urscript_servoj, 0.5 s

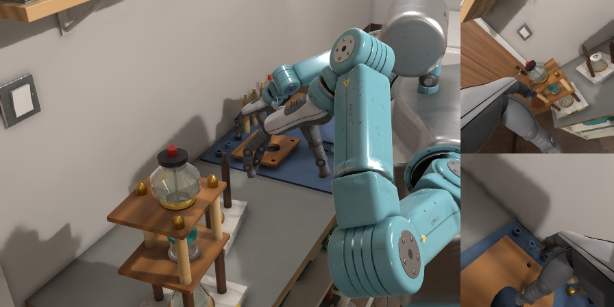R joints 73 83 -78 106 51 -54 59, 507 -475 61, 0 0 -100, 93 -36 0, 87, tips 15 -4 125, 24 98 126, 7 98 125. L joints 123 64 -48 130 105 -116 68, 341 269 401, 0 0 -100, -100 0 0, 96, tips 15 12 123, 21 -106 124, 4 -106 125. Torso joints 248. Base. Camera 280 1045 878, 17 -85 -50, -98 -17 -6
servoj([1.2825, 1.4413, -1.3582, 1.8550, 0.8827, -0.9409, 1.0296]) # right
rq_move(23) # right
set_thumb([0.015, -0.004, 0.125]) # right
set_index([0.024, 0.098, 0.126]) # right
set_middle([0.007, 0.098, 0.125]) # right
servoj([2.1420, 1.1152, -0.8427, 2.2734, 1.8244, -2.0207, 1.1791]) # left
rq_move(0) # left
set_thumb([0.015, 0.012, 0.123]) # left
set_index([0.021, -0.106, 0.124]) # left
set_middle([0.004, -0.106, 0.125]) # left
set_torso([0.248])
set_base([0.000, 0.000, 0.0000])

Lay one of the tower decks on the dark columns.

servoj([1.2398, 1.4188, -1.3770, 1.8303, 0.8301, -0.8952, 1.0715]) # right
rq_move(47) # right
set_thumb([0.015, 0.000, 0.125]) # right
set_index([0.024, 0.094, 0.126]) # right
set_middle([0.007, 0.093, 0.125]) # right
set_base([0.000, 0.000, 0.0001])
